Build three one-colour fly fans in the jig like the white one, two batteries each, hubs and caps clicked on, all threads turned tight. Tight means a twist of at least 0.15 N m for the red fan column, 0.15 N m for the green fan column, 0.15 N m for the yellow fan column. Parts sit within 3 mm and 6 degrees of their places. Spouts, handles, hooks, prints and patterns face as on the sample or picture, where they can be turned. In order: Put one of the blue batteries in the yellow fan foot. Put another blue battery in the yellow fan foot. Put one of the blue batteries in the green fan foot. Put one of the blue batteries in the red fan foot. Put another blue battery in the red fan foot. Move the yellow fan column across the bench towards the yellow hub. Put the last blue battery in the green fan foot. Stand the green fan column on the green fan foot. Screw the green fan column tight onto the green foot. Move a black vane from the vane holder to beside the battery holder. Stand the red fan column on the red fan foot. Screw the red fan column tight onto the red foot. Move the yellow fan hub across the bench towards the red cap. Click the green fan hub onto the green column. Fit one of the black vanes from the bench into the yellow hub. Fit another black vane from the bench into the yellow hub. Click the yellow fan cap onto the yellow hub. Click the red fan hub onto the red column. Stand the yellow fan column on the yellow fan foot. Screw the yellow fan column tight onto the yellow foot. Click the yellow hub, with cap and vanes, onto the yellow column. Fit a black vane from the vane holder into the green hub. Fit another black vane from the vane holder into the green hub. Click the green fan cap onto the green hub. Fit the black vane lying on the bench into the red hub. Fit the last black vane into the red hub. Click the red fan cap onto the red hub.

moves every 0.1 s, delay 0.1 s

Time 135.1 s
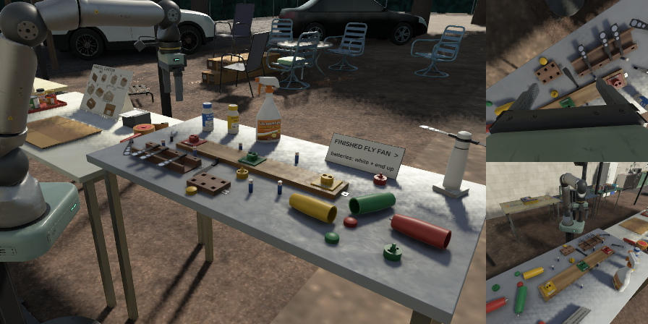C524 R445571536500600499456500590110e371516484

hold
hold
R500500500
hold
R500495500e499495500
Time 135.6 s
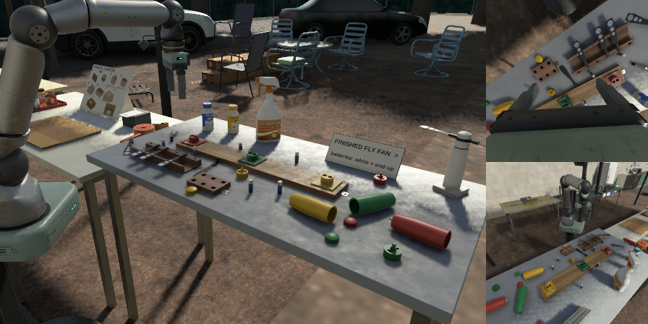C524 R446571540499600499457500590110e374517485

R500487500e499487500
R500481500e499481499
R500481500e499479499
R500486500e499484499
R500493500
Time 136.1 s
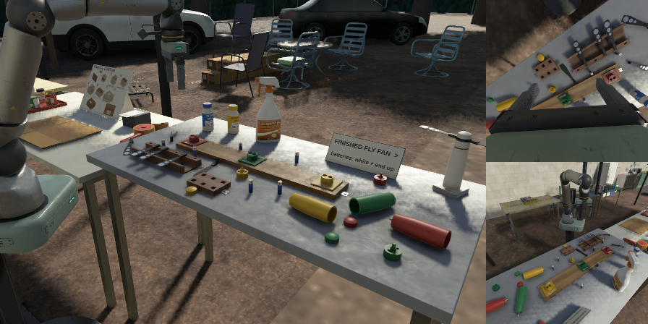C524 R446563540500600499457500590110e374510485

hold
hold
hold
hold
R507504502500495498460
R514509503501489495460
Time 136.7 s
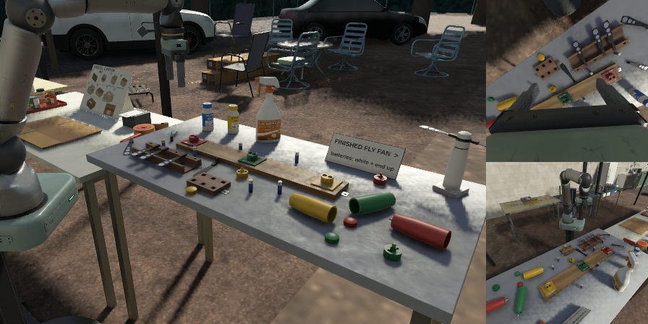C524 R446562540499600499457500590110e374509485

R519512505501486494460
R521513504500484494463
R523514505499483493500
R523514505499482493500
R522513505499483493500
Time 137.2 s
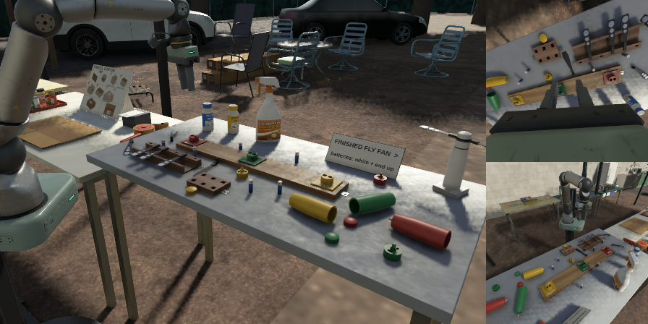C524 R456569542510599501435506576033e379511485

R523513505498483493500
R522513505498483493500
R522514505498483492500
R522514505497483492500
R522513505496483493500
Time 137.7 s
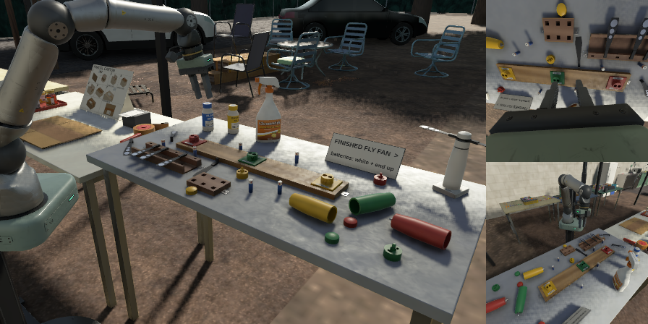C524 R469576545523597503415518550033e386515485

R522513505496484493500
R522513505496484492500
R522513505495484492500
R523513505495484493500
R523513505495484493500
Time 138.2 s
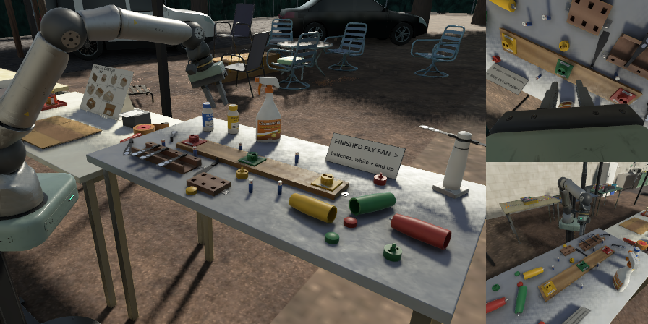C524 R481583548535594504408533520033e392519486

R522513505494484492500e513510499
R521513505493484492500
R522513504493485492500
R522513505493485492500
R522513505493485492500
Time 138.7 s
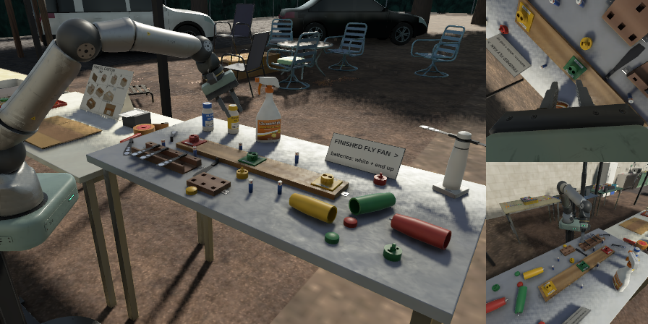C524 R493591550546589505412546487033e400525487

R523513505492485492500
R522513505492485492500
R522513505492486492500
R522512504491486492500
R522512505490486492500
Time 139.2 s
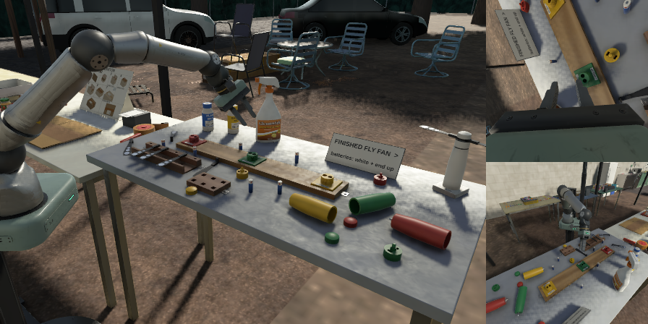C524 R505598553557582507428554456033e406532489

R521513505490487491500
R522513505490487491500
R522512505490487492500
R522513505490487492500
R522512505489487492500
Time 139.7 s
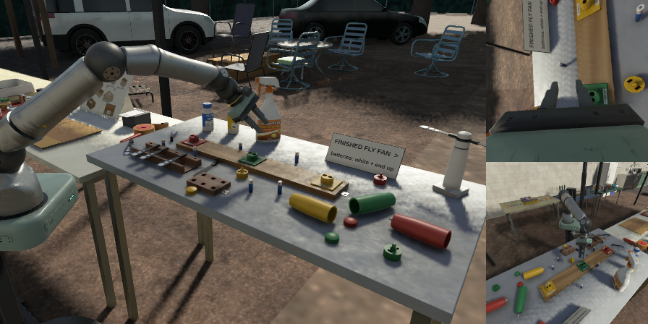C524 R518605556567574508451552430033e412539493

R522512505489488491500
R521513505489489491500e510518508
R521513505488489492500
R522512505488489492500
R522512505487489491500
